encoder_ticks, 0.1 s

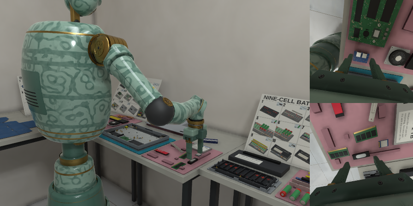R joints -6 55 -5 107 84 -104 137, 327 -440 48, 0 -2 -100, 100 4 0, 71. L joints 64 53 -106 128 74 -85 19, 276 211 50, 0 0 -100, 100 0 0, 51. Torso joints 398. Base. Camera -538 -1045 506, 70 68 -22, 70 -71 1
1985,2672,1990,3261,3000,866,3605,71,2779,2654,841,3501,2885,1081,2259,51,398,0,0,2048

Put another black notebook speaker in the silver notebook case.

1987,2667,1986,3256,2993,869,3598,71,2779,2654,841,3501,2885,1081,2259,51,398,0,0,2048
